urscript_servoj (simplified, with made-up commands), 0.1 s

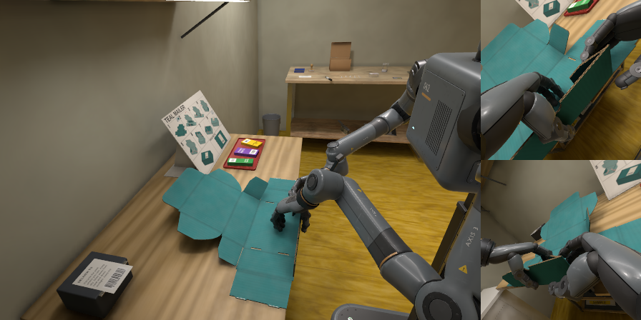R joints -13 54 -31 119 136 -10 -22, 392 -75 927, 5 96 -27, 100 -5 1, 41, tips 17 18 123, 26 76 125, 6 75 124, -15 75 121. L joints 15 36 -58 121 9 -72 50, 426 22 901, -11 -2 -99, -93 37 9, 54, tips 17 -12 123, 27 -87 124, 6 -78 124, -15 -76 121. Torso joints 766. Base. Camera 417 685 1506, 22 -85 -49, -97 -22 -4
right: servoj([-0.2341, 0.9480, -0.5428, 2.0855, 2.3657, -0.1701, -0.3840])
right: rq_move(146)
right: set_thumb([0.017, 0.018, 0.123])
right: set_index([0.026, 0.076, 0.125])
right: set_middle([0.006, 0.075, 0.124])
right: set_ring([-0.015, 0.075, 0.121])
left: servoj([0.2584, 0.6219, -1.0120, 2.1092, 0.1657, -1.2553, 0.8704])
left: rq_move(111)
left: set_thumb([0.017, -0.012, 0.123])
left: set_index([0.027, -0.087, 0.124])
left: set_middle([0.006, -0.078, 0.124])
left: set_ring([-0.015, -0.076, 0.121])
set_torso([0.766])
set_base([0.000, 0.000, 0.0000])

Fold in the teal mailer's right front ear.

right: servoj([-0.2312, 0.9546, -0.5762, 2.1172, 2.2954, -0.1320, -0.3258])
right: set_ring([-0.016, 0.076, 0.121])
left: servoj([0.2670, 0.6113, -1.0193, 2.0691, 0.2050, -1.2725, 0.8622])
left: rq_move(116)
left: set_thumb([0.017, -0.013, 0.123])
left: set_index([0.027, -0.083, 0.125])
left: set_middle([0.006, -0.080, 0.125])
left: set_ring([-0.016, -0.076, 0.121])
set_torso([0.765])
